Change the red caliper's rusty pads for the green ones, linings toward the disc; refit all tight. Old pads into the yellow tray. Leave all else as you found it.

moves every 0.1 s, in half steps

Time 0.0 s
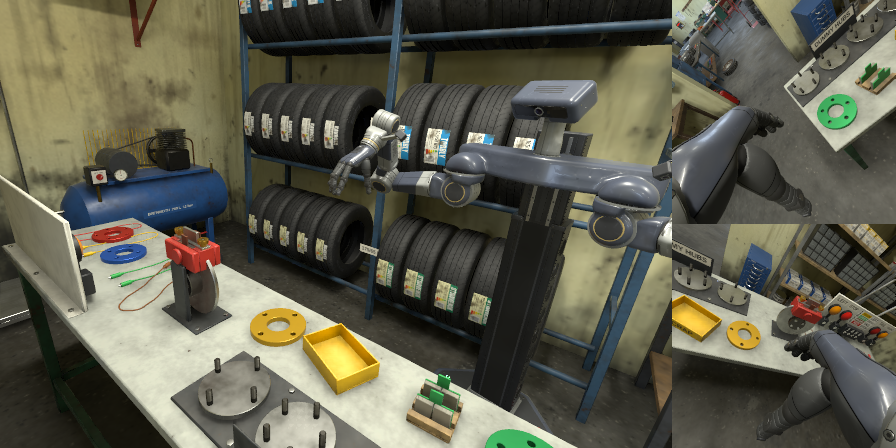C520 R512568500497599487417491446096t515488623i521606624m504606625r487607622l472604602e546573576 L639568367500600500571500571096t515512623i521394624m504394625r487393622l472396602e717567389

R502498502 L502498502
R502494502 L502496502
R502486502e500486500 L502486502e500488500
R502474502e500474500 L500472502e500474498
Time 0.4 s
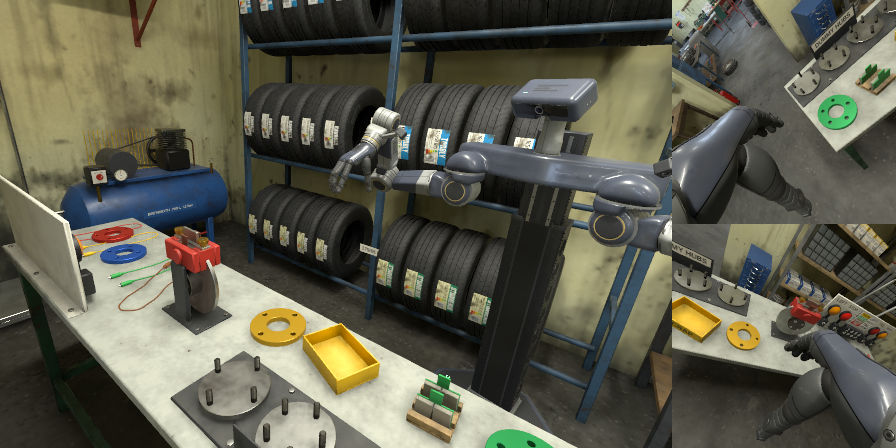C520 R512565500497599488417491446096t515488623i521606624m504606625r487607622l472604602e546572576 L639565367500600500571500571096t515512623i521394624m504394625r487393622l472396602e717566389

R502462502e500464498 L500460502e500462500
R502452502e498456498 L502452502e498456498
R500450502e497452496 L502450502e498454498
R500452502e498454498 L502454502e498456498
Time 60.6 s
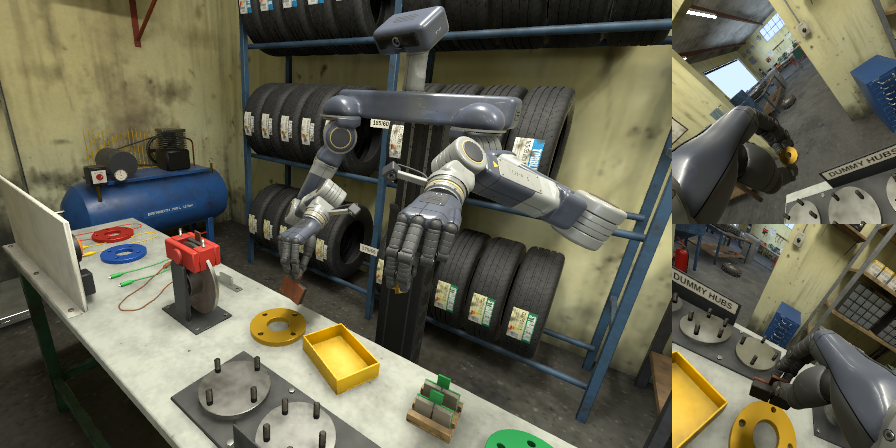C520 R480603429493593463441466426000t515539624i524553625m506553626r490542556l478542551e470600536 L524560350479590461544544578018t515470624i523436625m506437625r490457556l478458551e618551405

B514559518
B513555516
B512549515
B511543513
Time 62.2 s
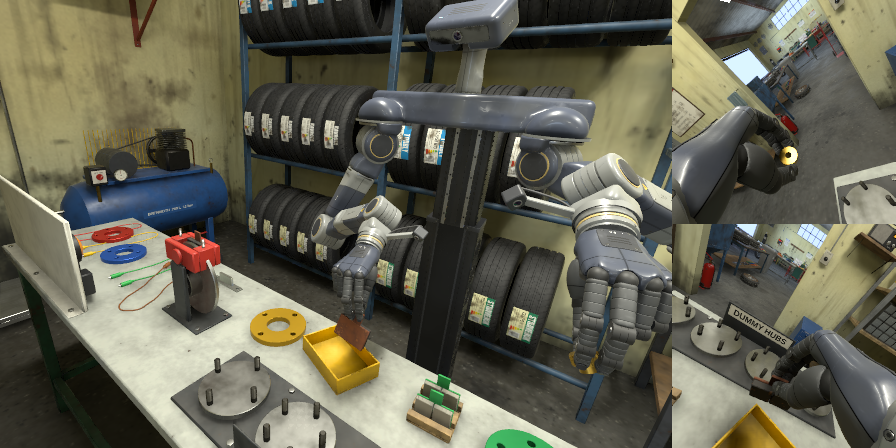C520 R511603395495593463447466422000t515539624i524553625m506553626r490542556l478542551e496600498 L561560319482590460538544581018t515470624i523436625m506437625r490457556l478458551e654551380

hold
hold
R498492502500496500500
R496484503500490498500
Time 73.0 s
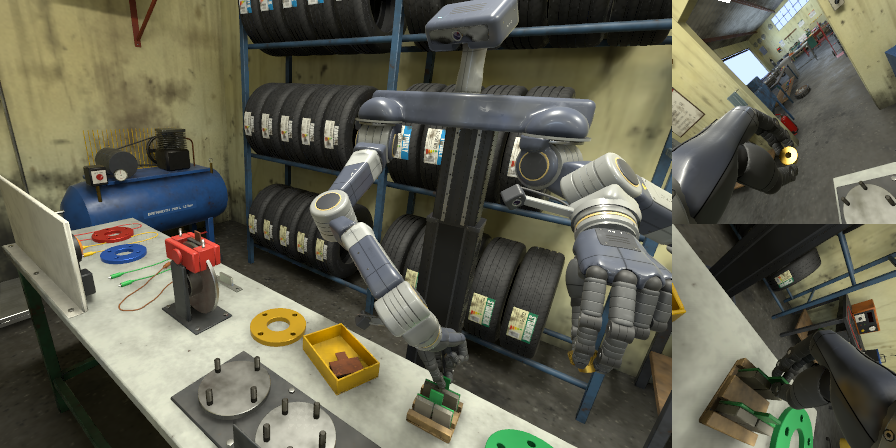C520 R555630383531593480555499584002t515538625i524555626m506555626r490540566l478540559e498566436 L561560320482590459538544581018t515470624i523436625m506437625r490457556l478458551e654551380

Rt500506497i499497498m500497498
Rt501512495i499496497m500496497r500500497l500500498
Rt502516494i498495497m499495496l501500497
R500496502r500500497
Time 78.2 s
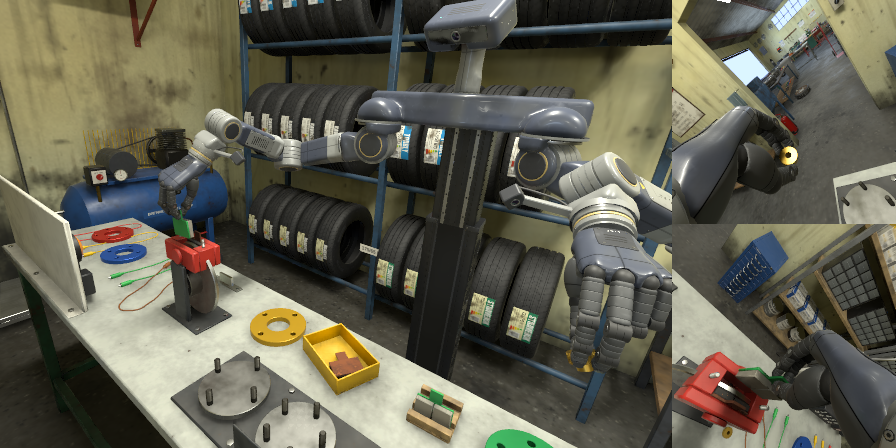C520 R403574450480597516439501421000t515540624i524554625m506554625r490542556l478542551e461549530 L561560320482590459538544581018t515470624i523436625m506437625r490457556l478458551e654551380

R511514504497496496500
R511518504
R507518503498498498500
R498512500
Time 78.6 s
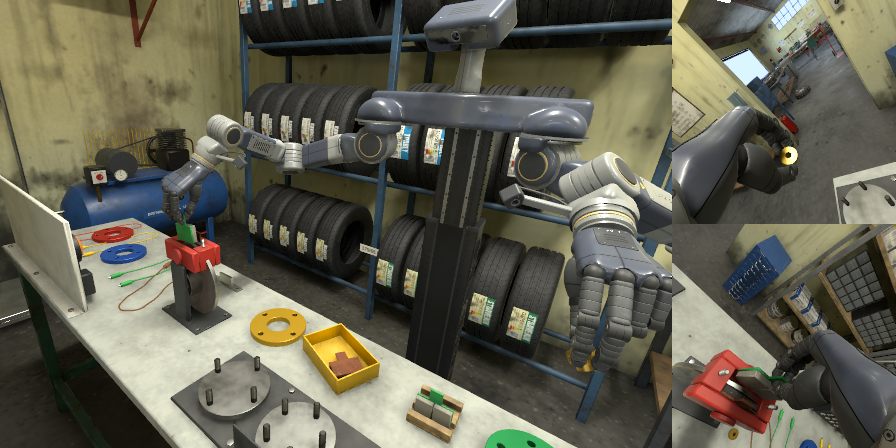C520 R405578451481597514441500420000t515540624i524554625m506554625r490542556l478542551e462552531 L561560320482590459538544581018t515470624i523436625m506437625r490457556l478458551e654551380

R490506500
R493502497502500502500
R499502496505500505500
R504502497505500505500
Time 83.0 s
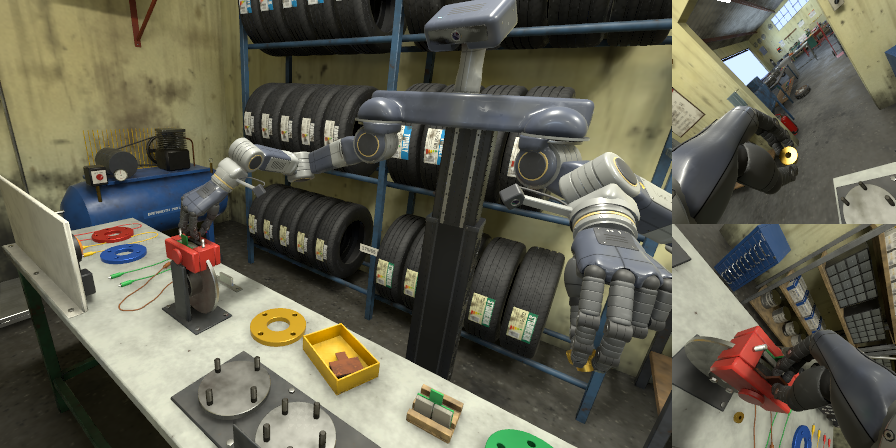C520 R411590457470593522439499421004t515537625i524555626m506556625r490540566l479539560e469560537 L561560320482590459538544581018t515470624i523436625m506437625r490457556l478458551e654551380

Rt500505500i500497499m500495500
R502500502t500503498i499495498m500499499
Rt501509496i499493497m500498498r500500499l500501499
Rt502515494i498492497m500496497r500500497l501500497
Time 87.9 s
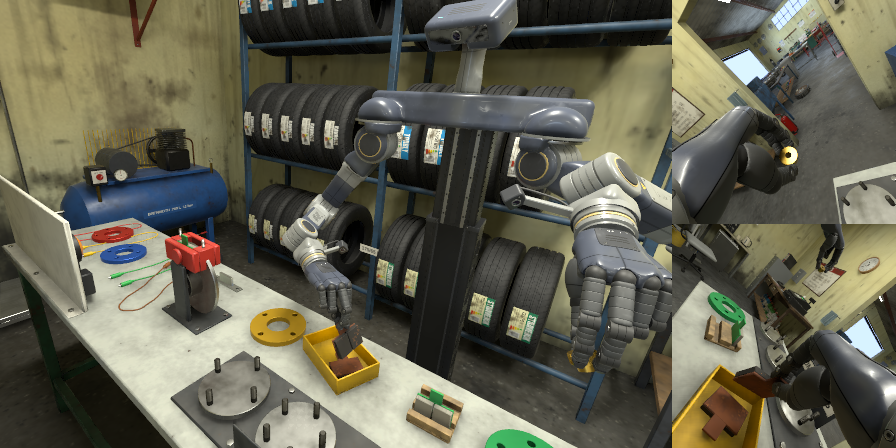C520 R504616404517587454550452428000t515538624i524551626m507554624r490542556l478542551e489592521 L561560320482590459538544581018t515470624i523436625m506437625r490457556l478458551e654551380

R500520502
R501532504
R501540504m498492496
R499536506500500498500
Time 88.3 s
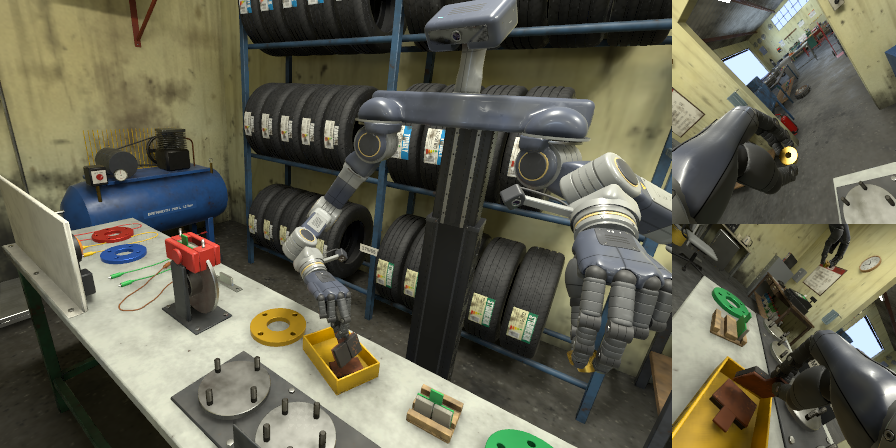C520 R504622405517587454550452428000t515538624i524551626m507554624r490542556l478542551e492594521 L561560320482590459538544581018t515470624i523436625m506437625r490457556l478458551e654551380

R497528509499500496500e508504501
R496518511499500494500m500494497
R492510512499500492500
R492508512497500492500
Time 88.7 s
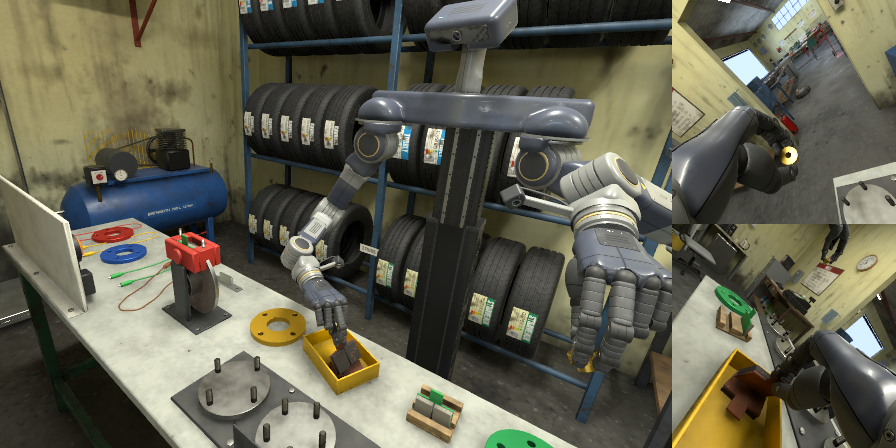C520 R503627406521586453548449429000t516538624i524551626m506553624r490542556l478542551e494595522 L561560320482590459538544581018t515470624i523436625m506437625r490457556l478458551e654551380

R493508509497500492500
R493508509499500492500
R495508507499500494500
hold
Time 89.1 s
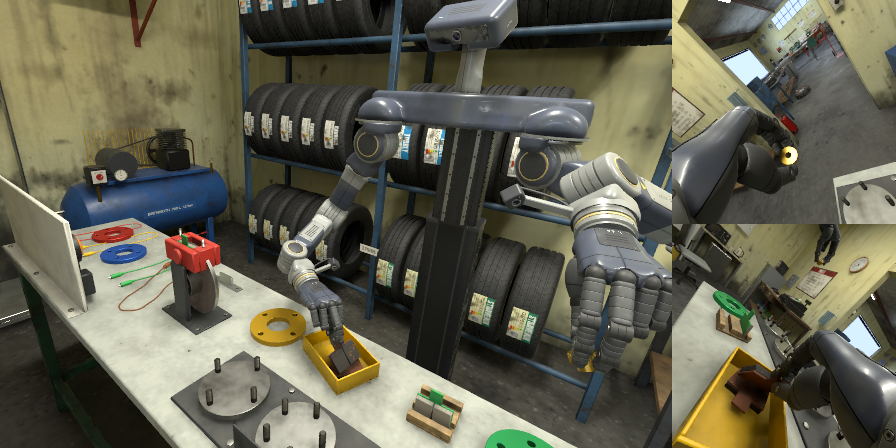C520 R502629408526583451545445430000t516538625i524551626m506553624r490542556l478542551e497596522 L561560320482590459538544581018t515470624i523436625m506437625r490457556l478458551e654551380

hold
R500500502
hold
Rt503513496i499496499m500496498
R500500502500498500500t501504499i500499500m500499500
Rt500499500i500501500m500501500
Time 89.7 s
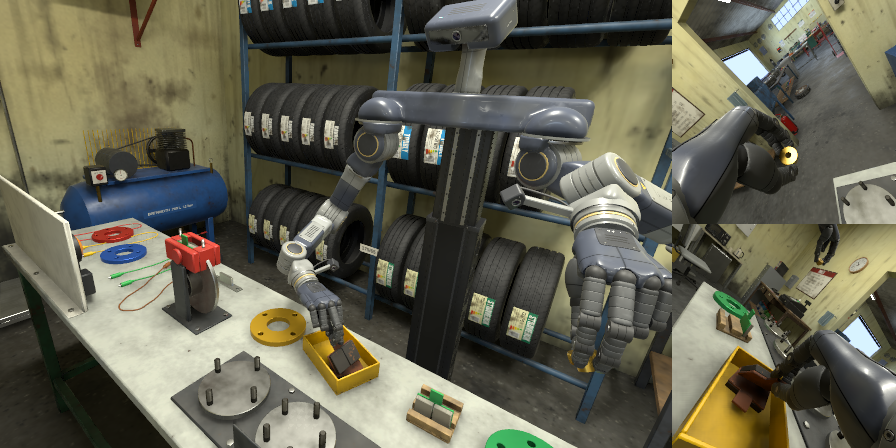C520 R502629408526583451546445430000t516537625i524552626m506553624r490542556l478542551e497596522 L561560320482590459538544581018t515470624i523436625m506437625r490457556l478458551e654551380

Rt500498500i500502500m500502500
Rt500497500i500505501m500503500
Rt501497499i501507501m500504500
Rt501490499i501520500m500512501r500500503l500498504
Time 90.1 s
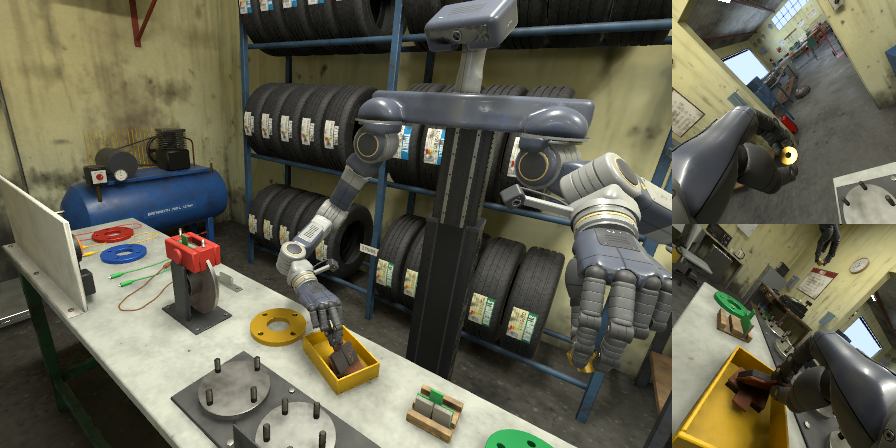C520 R502629408526583451546445430006t515533625i523551626m506556624r490542556l478542551e497596522 L561560320482590459538544581018t515470624i523436625m506437625r490457556l478458551e654551380

R502484502t500489499i500514499m500510501r500499504l500499503
R504466499500502500500t500490499i500512499r500498507l501498506
R510446490503506506500t499494499i500504499m500503500r500499504
R522436476508508511500t500499500r500501503l500500503
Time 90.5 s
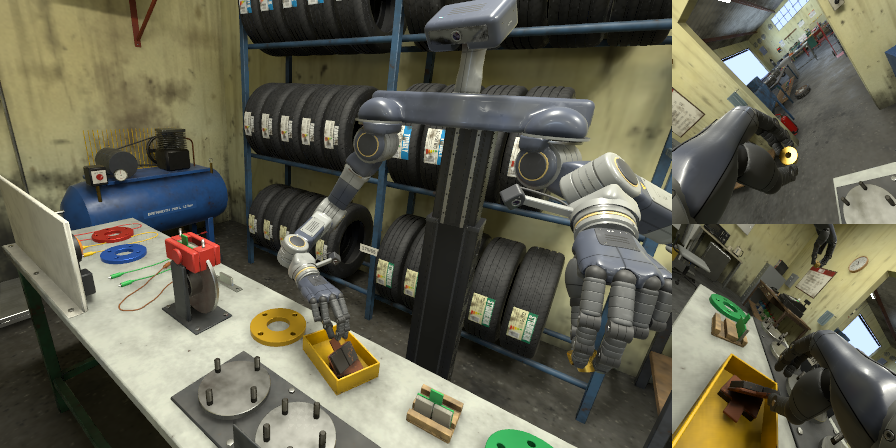C520 R502625407525584452545446429029t515522624i524566626m506566625r490541562l478540556e494595523 L561560320482590459538544581018t515470624i523436625m506437625r490457556l478458551e654551380

R536448463511512516500t500504501r500500502l500500502
R545466456509516519500t500505501r500500502e451482462
R553472452507518519500e478504443
R563476444506522513500r500500501l501500501e536542427
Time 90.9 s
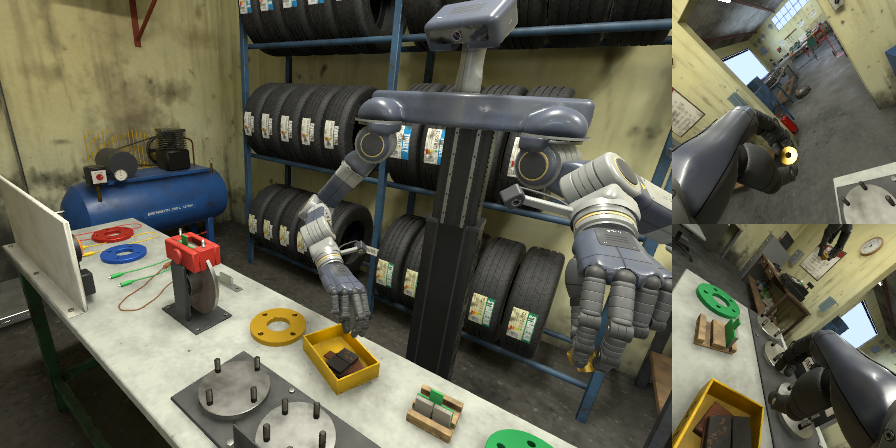C520 R511614397507590457544459420027t515525625i524567625m506567625r490541565l478539559e485592514 L561560320482590459538544581018t515470624i523436625m506437625r490457556l478458551e654551380

R572484437503528504500t500501500r500499501
R575494438501534492500
R570506449503538481500r500499501e596540447
R566512458505540473500e548516451
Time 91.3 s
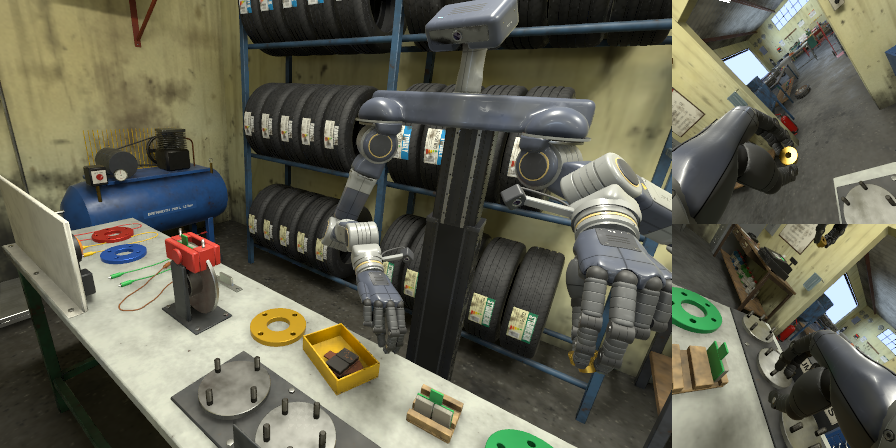C520 R527612383502591459521459411026t515526625i524567625m506567625r490540566l479539559e505604499 L561560319482590459538544581018t515470624i523436625m506437625r490457556l478458551e654551380

R561514463510542462500e517504448
R553516467514544453500e504496440
R548516470522546454500e496490430
R546516474529546456500e496484417
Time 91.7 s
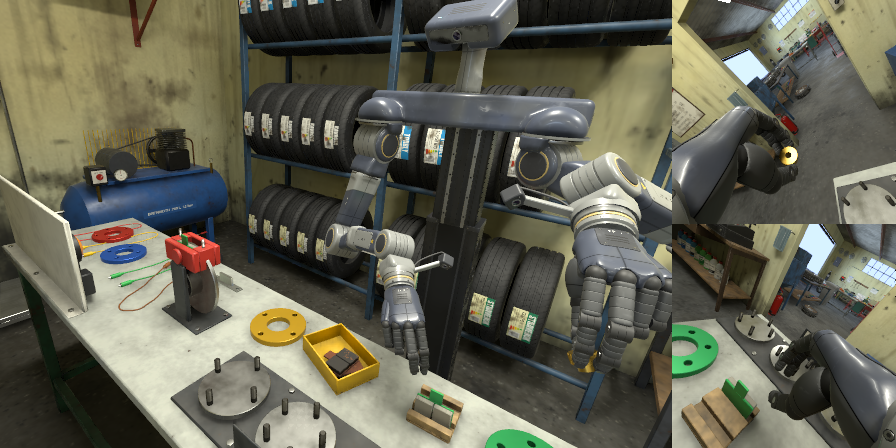C520 R539615376516592465484467407026t515526625i524567625m506567625r490540566l479539559e506603486 L561560320482590459538544581018t515470624i523436625m506437625r490457556l478458551e654551380

R547518480532546462500e499478411
R540518485529544471500
R527518491521530482500
R514516498511516492500
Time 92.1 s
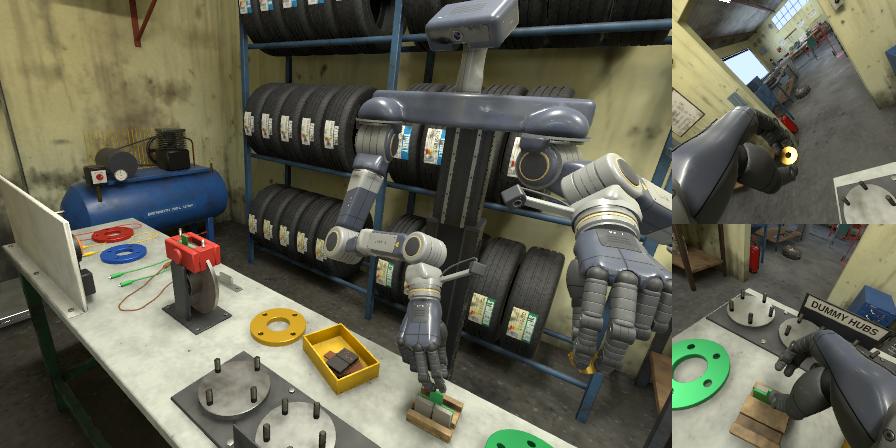C520 R549620372531593479448498415026t515526625i524567625m506567625r490540566l479539559e507599470 L561560319482590459538544581018t515470624i523436625m506437625r490457556l478458551e654551380

hold
R499502504500502500500
hold
hold
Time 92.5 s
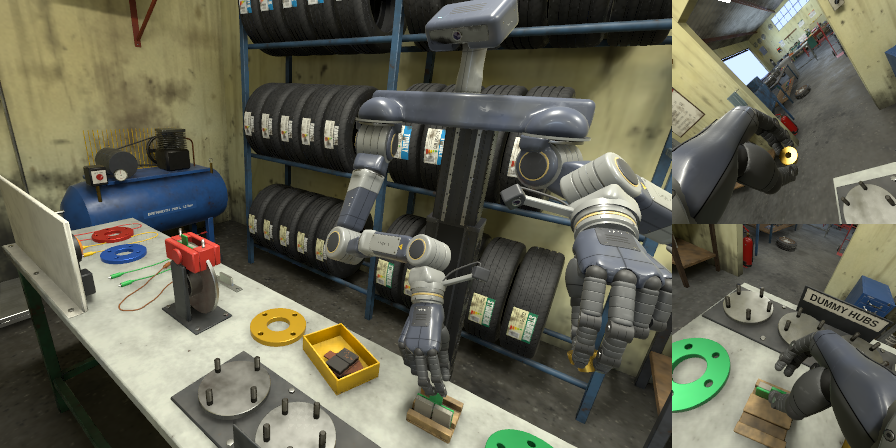C520 R549621372531593479445500417026t515526625i524567625m506567625r490540566l479539559e508599469 L561560320482590459538544581018t515470624i523436625m506437625r490457556l478458551e654551380

R499508506500500500500t500505500i500495500m500496501
R497516509502502500500
R495526509t500505500i500495500m500495500
R495530507t500505500i500495500m500494500
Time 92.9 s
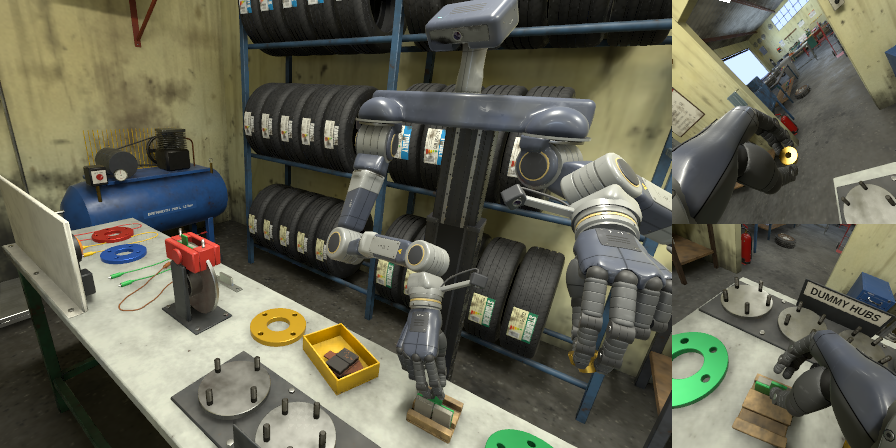C520 R549626373531593480444501417016t515531625i524562625m506563625r490540566l479539559e508600471 L561560319482590459538544581018t515470624i523436625m506437625r490457556l478458551e654551380

R497526507t500505500i500495500m500494500
R499518504t500505500i500495500m500495500
R498508502t500505500i500494500m500494500
R498502502t500505500i500494500m500494500
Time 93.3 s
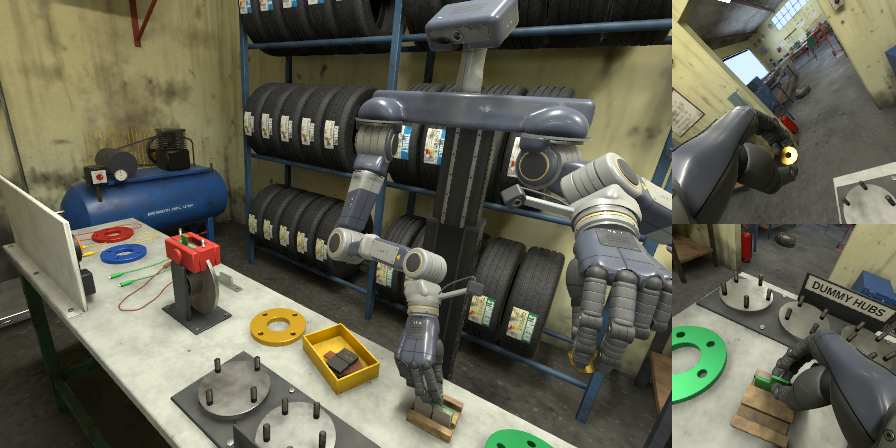C520 R548629373531593480444501417004t515537625i524556626m506556626r490540566l479539559e509601473 L561560319482590459538544581018t515470624i523436625m506437625r490457556l478458551e654551380

Rt500505500i500494500m500494500
Rt500502499i500498499m500499499
Rt500507497i499497498m499497498r500500499l500500499
Rt501513495i498495498m499495497r500500497l500500497
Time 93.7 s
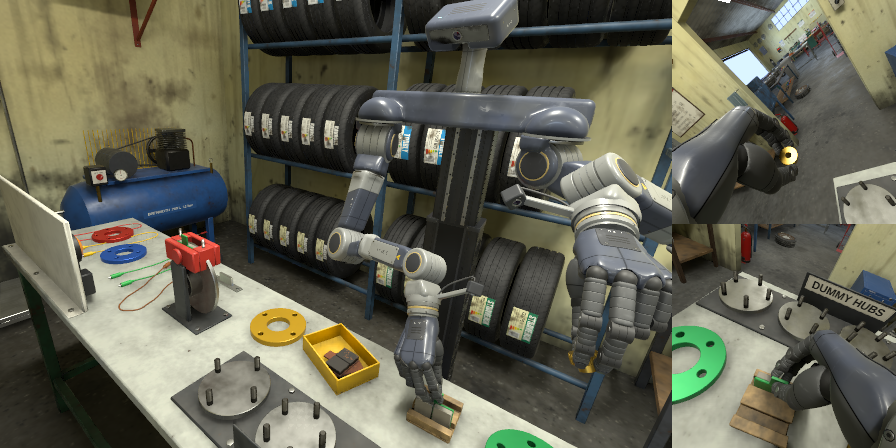C520 R548629373531593480444501417001t515538624i524553625m506554626r490540566l479539559e509601473 L561560319482590459538544581018t515470624i523436625m506437625r490457556l478458551e654551380

Rt501515494i498494497m499493496l501500497
R500496502i498493497r500500497
R500486502r500500497l501501498
R498472502l501500498
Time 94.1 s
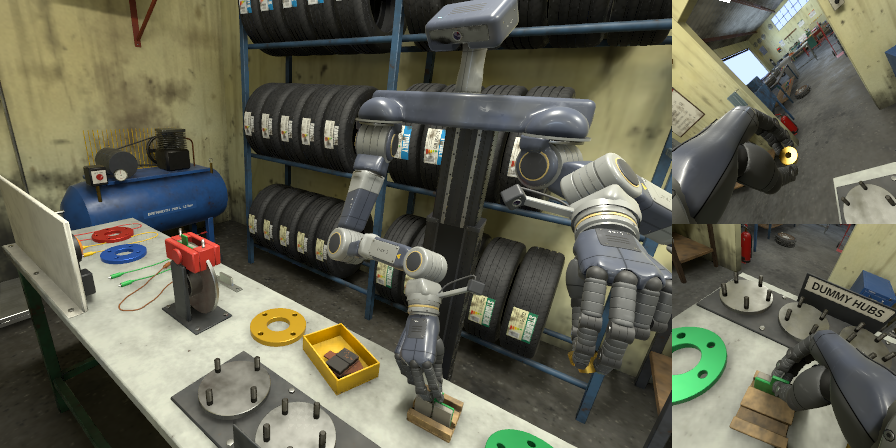C520 R548628373531593480444501417000t515539624i524553625m506553625r490540562l479539556e509600473 L561560319482590459538544581018t515470624i523436625m506437625r490457556l478458551e654551380

R491454506495502505500r500500497l500500498
R481440507492504510500r500501497l500500498
R475440508487504517500e489498498
R471446511482504523500r500501497l500501498e491500506
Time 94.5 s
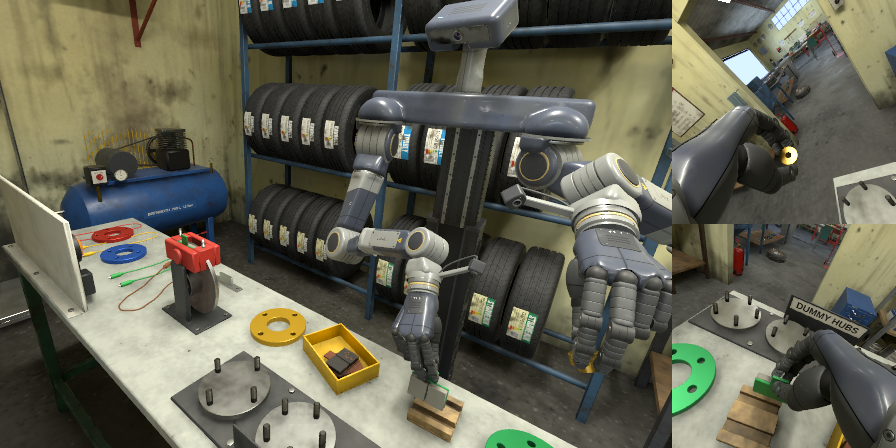C520 R544616374521593471442488419000t515539624i524553625m506553625r490541559l479540553e508600472 L561560319482590459538544581018t515470624i523436625m506437625r490457556l478458551e654551380

R470448513480506526500
R464444512480506524500
R454436514487504517500t501513496r500501499l500501499
R446426515
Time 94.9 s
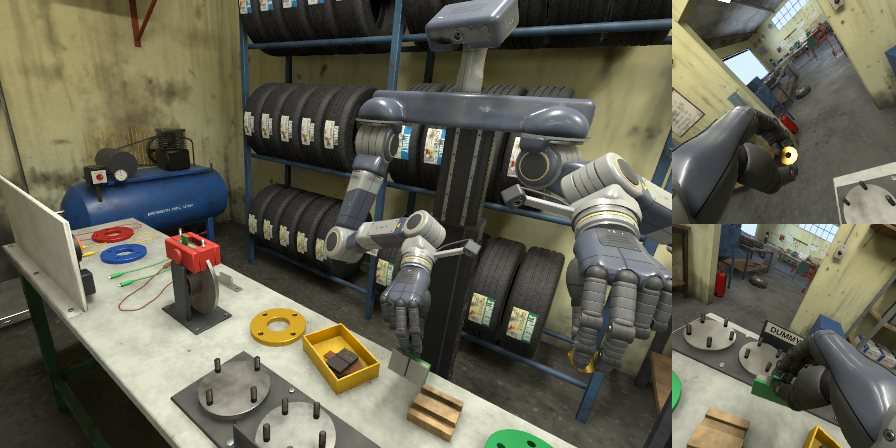C520 R536605376507592460443471423000t515539624i524553625m506553625r490541557l478541552e507601475 L561560319482590459538544581018t515470624i523436625m506437625r490457556l478458551e654551380

R440422514503502495500
R440426514508500488500r499501499
R442430514505502493500e464476470
R450436515500504498500
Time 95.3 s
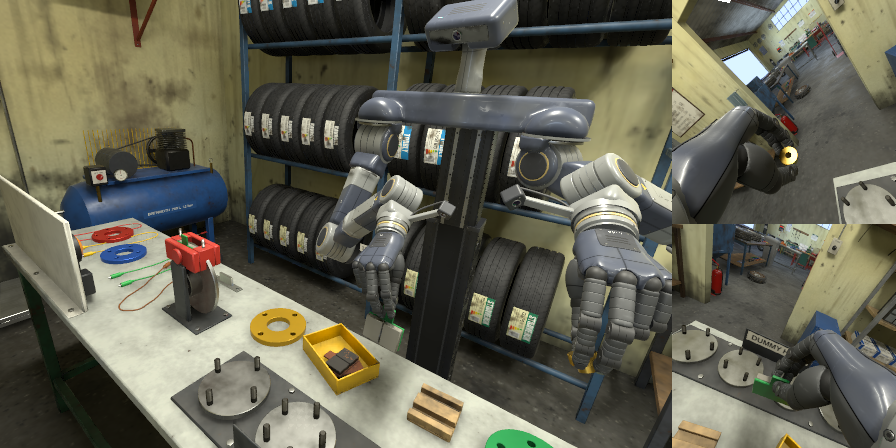C520 R521587379510592463440476424000t515539624i524553625m506553625r490542556l478542551e501597470 L561560319482590460538544581018t515470624i523436625m506437625r490457556l478458551e654551380

R464452514498504502500
R480472512497504505500
R491486506
hold
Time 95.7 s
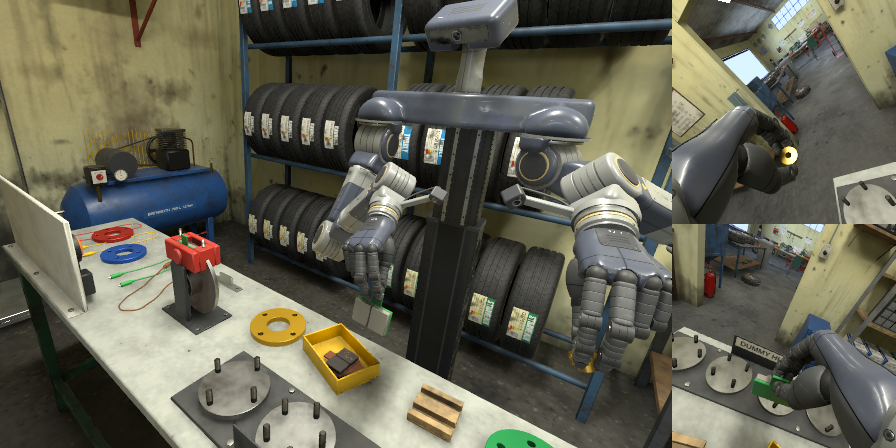C520 R517581380508592461439474425000t515539624i524553625m506553625r489542556l478542551e498595468 L561560320482590459538544581018t515470624i523436625m506437625r490457556l478458551e654551380

hold
hold
hold
B499496500
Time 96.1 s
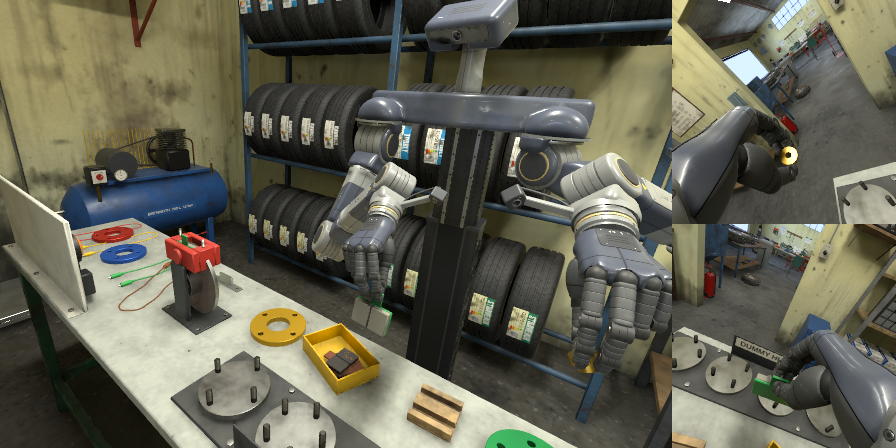C520 R517582380508592461439474425000t515539624i524553625m506553625r489542556l478542551e498595468 L561560319482590459538544581018t515470624i523436625m506437625r490457556l478458551e654551380

B496488500
R497498507498500500500 B492480500
B490472500
B487464500
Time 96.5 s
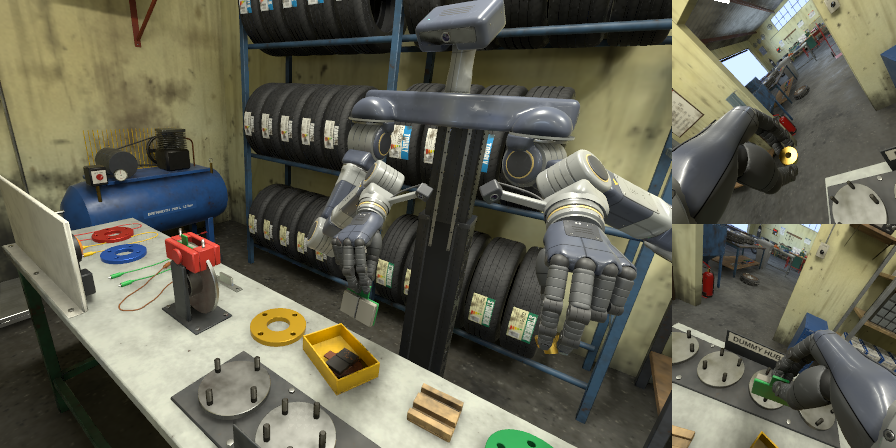C520 R512582386507592461439473425000t515539624i524553625m506553625r489542556l478542551e493596476 L556560326482590460538544581018t515470624i523436625m506437625r490457556l478458551e648551386

B485457500
B483452500
B481448500
B479443500
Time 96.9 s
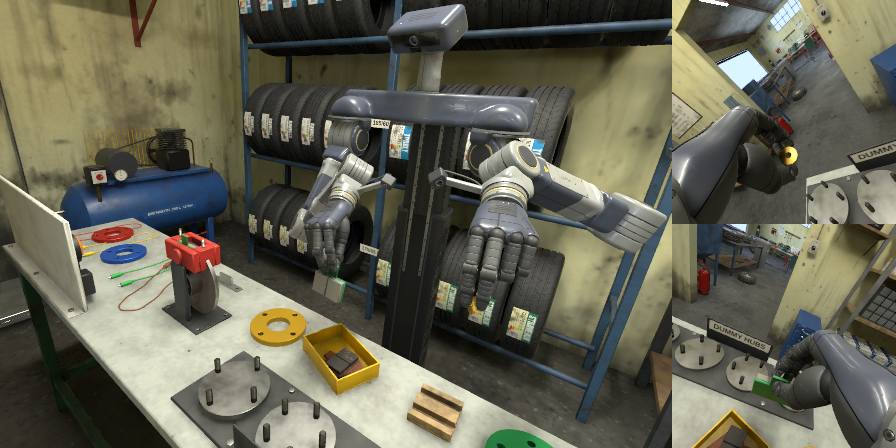C520 R496582407507592461439473425000t515539624i524553625m506553625r489542556l478542551e479596494 L540560346482590460538544581018t515470624i523436625m506437625r490457556l478458551e634551404

B478440500
B478438500
B477436499
B477436499
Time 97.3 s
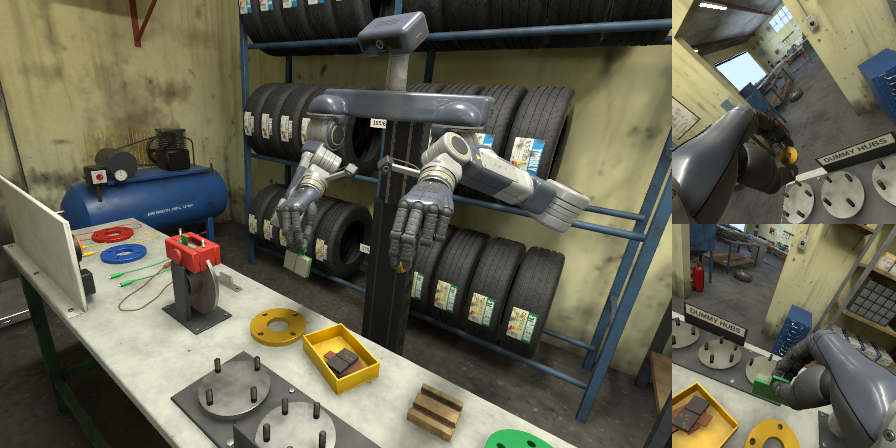C520 R477582431507592461439473426000t515539624i524553625m506553625r489542556l478542551e461596517 L522560371482590459538544581018t515470624i523436625m506437625r490457556l478458551e616551427

B477437500
B478440500
B480443500
B481447500
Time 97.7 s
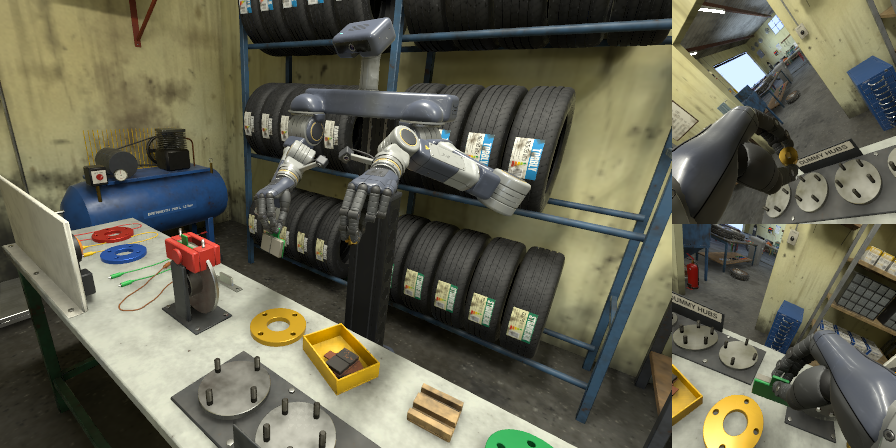C520 R460581454507592461439473426000t515539624i524553625m506553625r489542556l478542551e444596540 L504560393482590459538544581018t515470624i523436625m506437625r490457556l478458551e599551450

B483451500
B485457500
B487464500
B489472500
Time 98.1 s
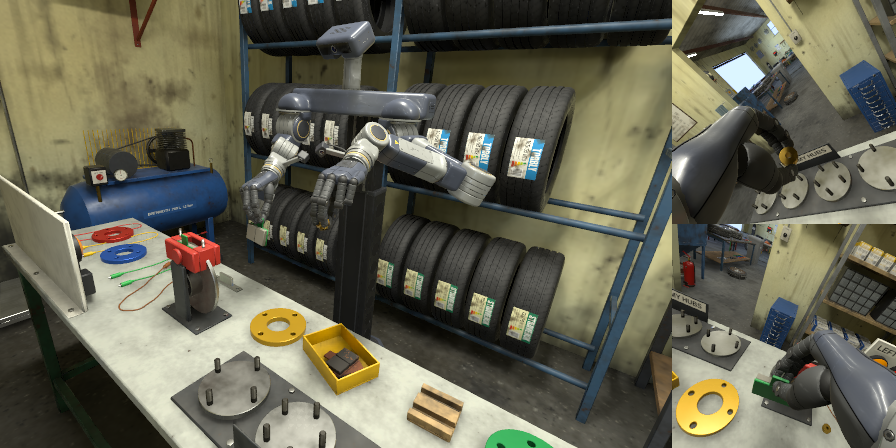C520 R448582469508592461439473426000t515539624i524553625m506553625r489542556l478542551e431596556 L492560409482590459538544581018t515470624i523436625m506437625r490457556l478458551e586551467

B492480500
B496487500
hold
hold
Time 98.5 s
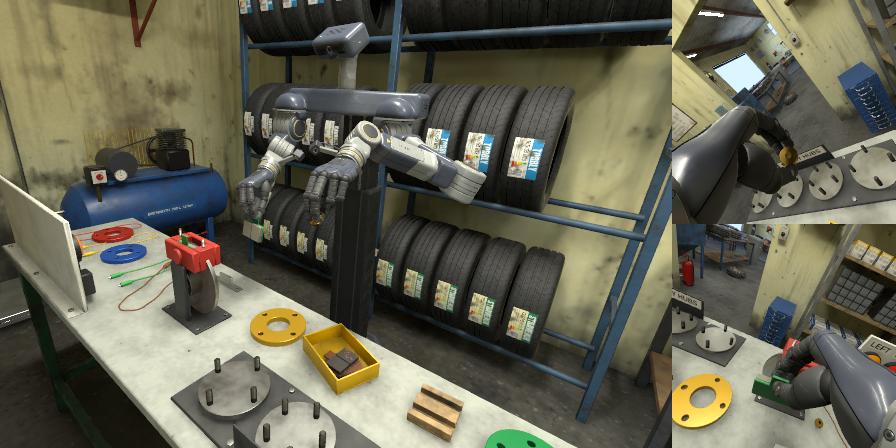C520 R445582473508592461439473426000t515539624i524553625m506553625r489542556l478542551e427596561 L489560412482590459538544581018t515470624i523436625m506437625r490457556l478458551e582551472

hold
hold
hold
hold
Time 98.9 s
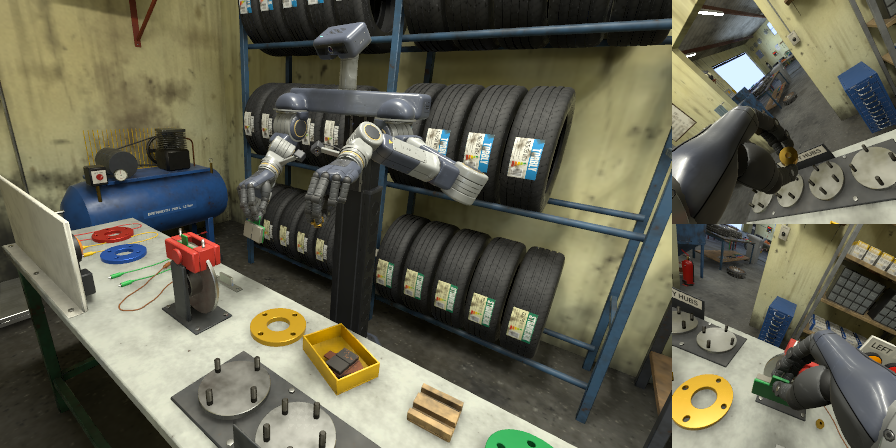C520 R446582472507592461439473426000t515539624i524553625m506553625r489542556l478542551e427596561 L490560412482590459538544581018t515470624i523436625m506437625r490457556l478458551e582551472

hold
hold
hold
hold
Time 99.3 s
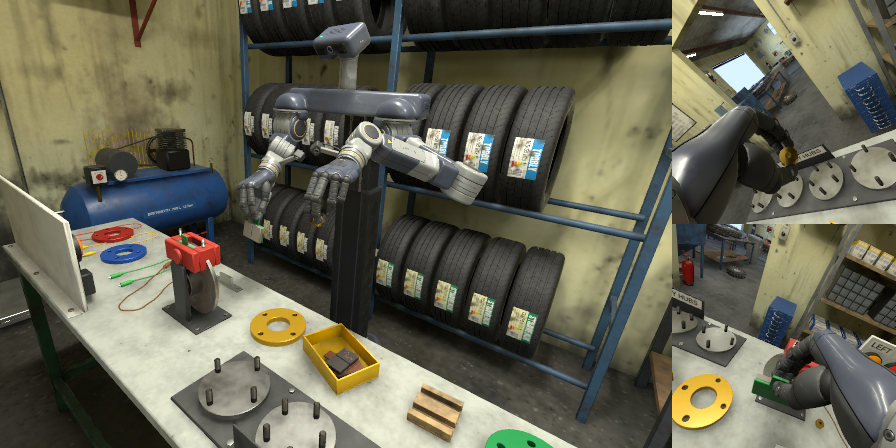C520 R445582472507592461439473426000t515539624i524553625m506553625r489542556l478542551e427596561 L489560412482590460538544581018t515470624i523436625m506437625r490457556l478458551e582551472

R490490500499500496500
R477480494499500492500
R455472485498502498500
R435466475497506505500
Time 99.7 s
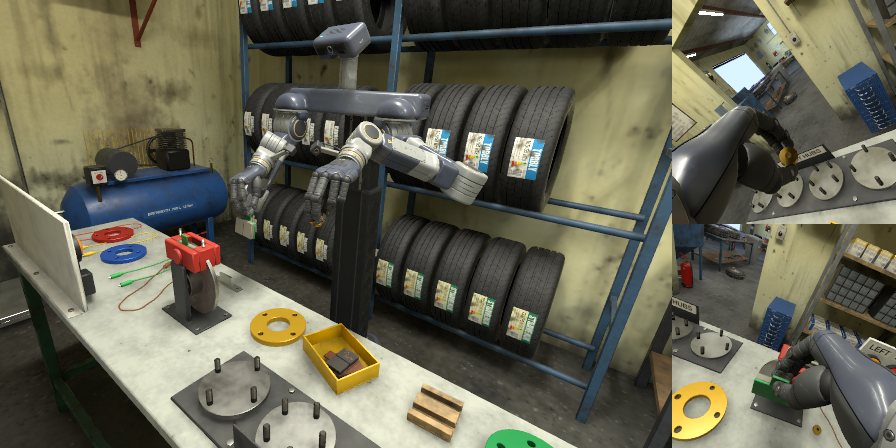C520 R438577469509591460438474427000t515539624i524553625m506553625r489542556l478542551e424594560 L490560412482590459538544581018t515470624i523436625m506437625r490457556l478458551e582551472

R422466469
R417470466498502498500
R421478467500498486500
R428486472502496475500e468474491
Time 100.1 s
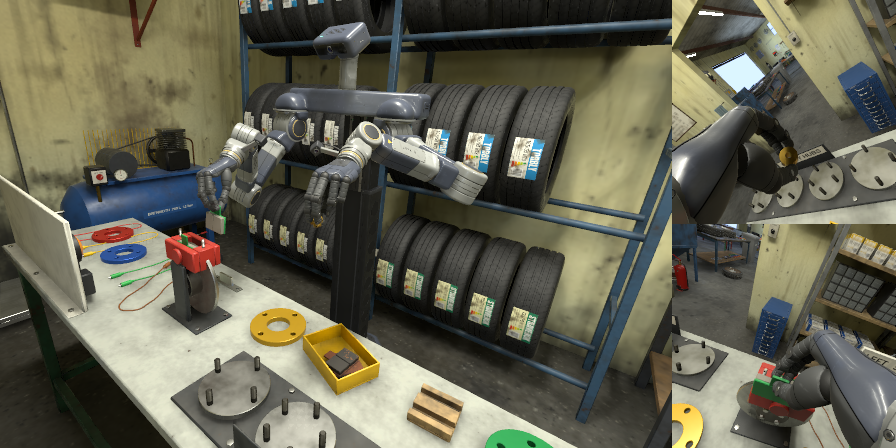C520 R421572461515591460436478427000t515539624i524553625m506553625r489542556l478542551e418588556 L489560412482590459538544581018t515470624i523436625m506437625r490457556l478458551e582551472

R437492476501494471500e471476495
R446498481501494471500
R461506488501498482500
R479512496499500492500
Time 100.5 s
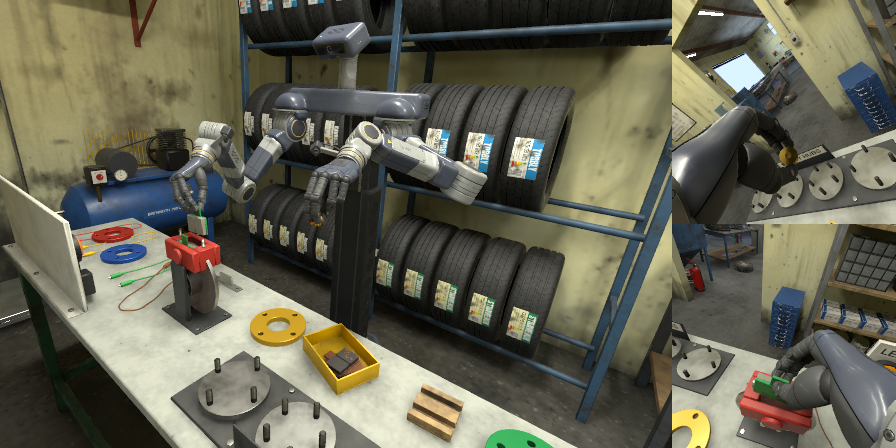C520 R411573457531587462435490424000t515539624i524553625m506553625r489542556l478542551e413584555 L489560412482590459538544581018t515470624i523436625m506437625r490457556l478458551e582551472

R494510501
R498502502
hold
hold
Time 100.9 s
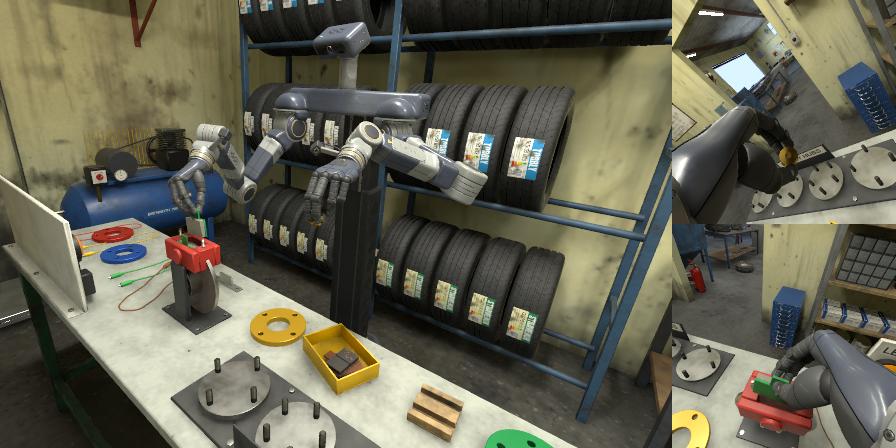C520 R410574456532587462435490424000t515539624i524553625m506553625r489542556l478542551e413585555 L489560412482590459538544581018t515470624i523436625m506437625r490457556l478458551e582551472

R495506505
R491514508500498498500
R489518508
R491516508498498498500
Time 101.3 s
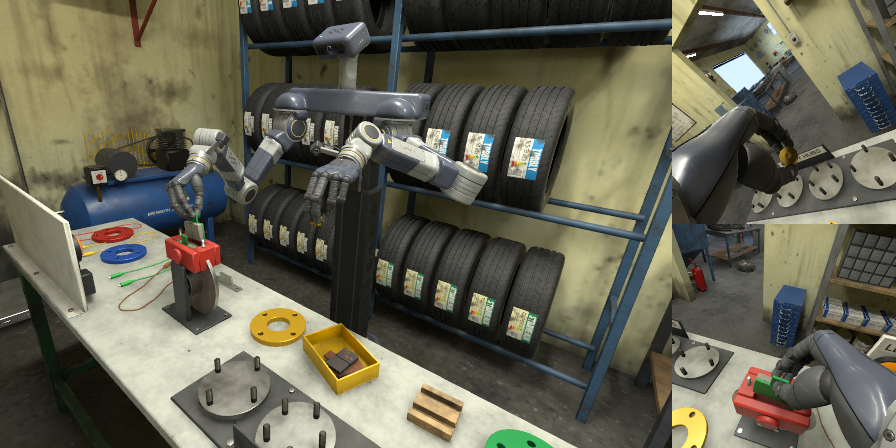C520 R409577457533586462436491424000t515539624i524553625m506553625r489542556l478542551e414586557 L489560412482590459538544581018t515470624i523436625m506437625r490457556l478458551e582551472

R496512513
R499504516
R500500512502500502500
R503500506505500503500
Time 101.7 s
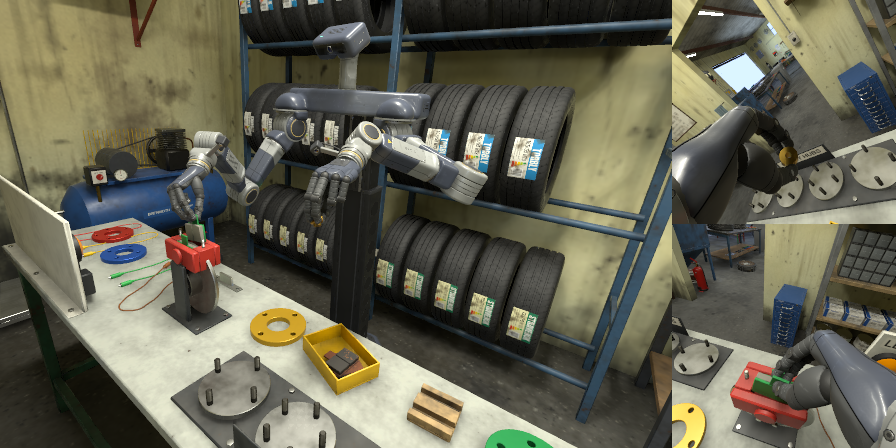C520 R408579459533587462436491423000t515539624i524553625m506554625r489542556l478542551e415588559 L489560412482590459538544581018t515470624i523436625m506437625r490457556l478458551e582551472

R504502501505500505500
R504502501503500506500
R504500501503500506500
R504500499505500505500
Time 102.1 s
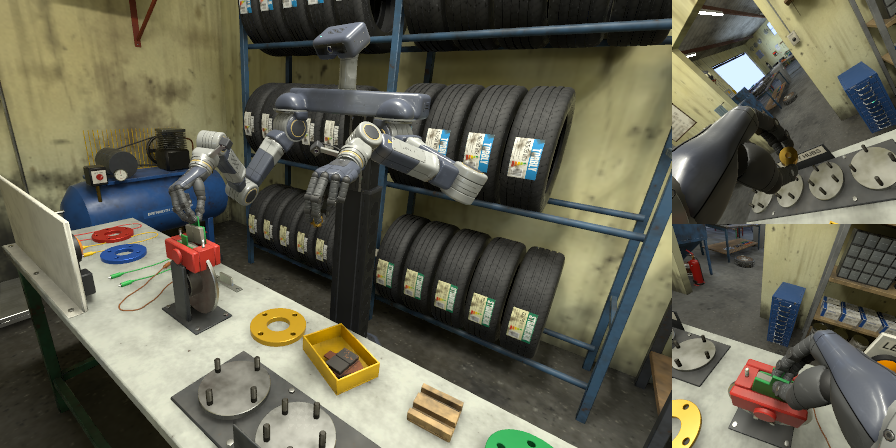C520 R409580459529589465437491423000t515539624i524553625m506554625r489542556l478542551e415587558 L489560412482590459538544581018t515470624i523436625m506437625r490457556l478458551e582551472

R504504499505500505500
R504510499503500506500
R504516497503500506500
R504522497503500504500
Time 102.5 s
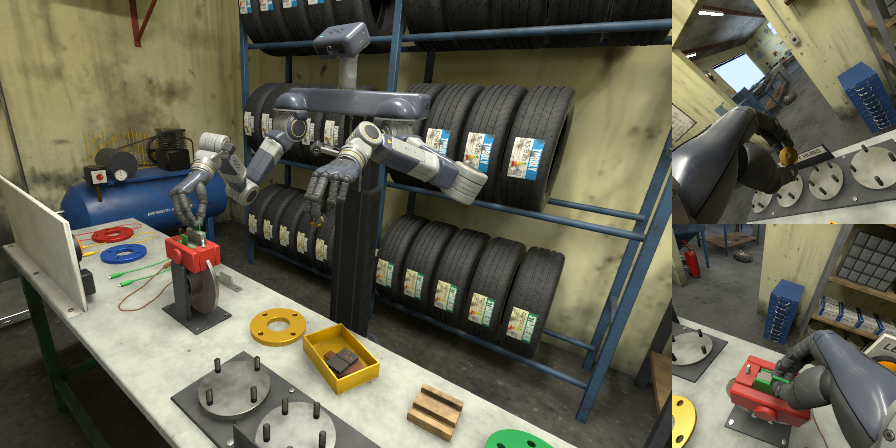C520 R410583458525591468437490423000t515539624i524553625m506553625r489542556l478542551e415587557 L489560412482590459538544581018t515470624i523436625m506437625r490457556l478458551e582551472

R502528498
R500530500
R500524502
R498516502 Lt503486496m500506497
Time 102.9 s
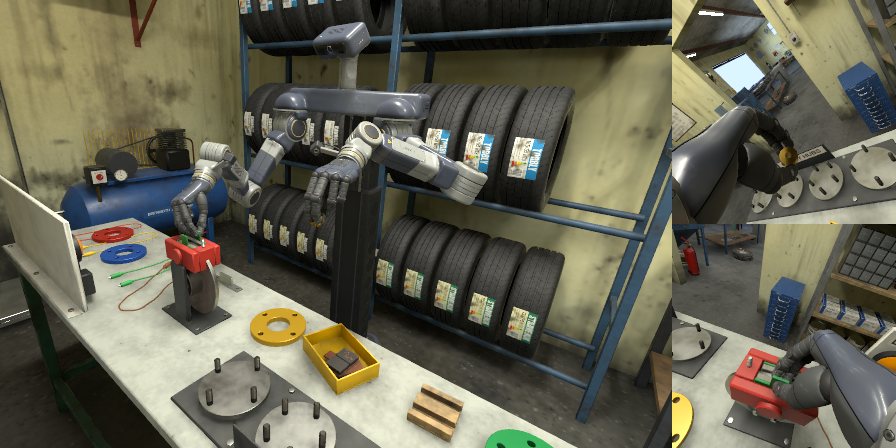C520 R410589457525591468437491423000t515539624i524553625m506553625r489542556l478542551e417589559 L489560412482590459538544581018t515470624i523436625m506437625r490457556l478458551e582551472

hold
hold
hold
R500502502500498500500t501510496i499494498m500496498r500501500
